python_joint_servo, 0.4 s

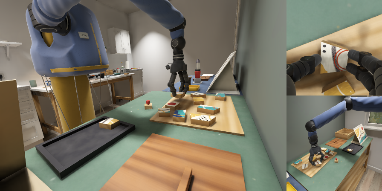R joints 95 18 -112 92 -70 4 101, 788 -11 60, 0 0 -100, 46 89 0, 52, tips 0 -38 177, 15 37 178, -15 36 178. Torso joints 724. Camera 929 -769 242, -43 87 -25, 90 42 -7
arm.servo_j([1.663, 0.314, -1.950, 1.598, -1.221, 0.069, 1.759])
arm.gripper.move(0.052)
arm.move_thumb(0.000, -0.038, 0.177)
arm.move_index(0.015, 0.037, 0.178)
arm.move_middle(-0.015, 0.036, 0.178)
torso.move(0.724)

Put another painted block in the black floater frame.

arm.servo_j([1.680, 0.336, -1.957, 1.633, -1.205, 0.064, 1.751])
arm.gripper.move(0.038)
arm.move_thumb(0.000, -0.028, 0.175)
arm.move_index(0.015, 0.029, 0.177)
arm.move_middle(-0.015, 0.030, 0.177)
torso.move(0.729)
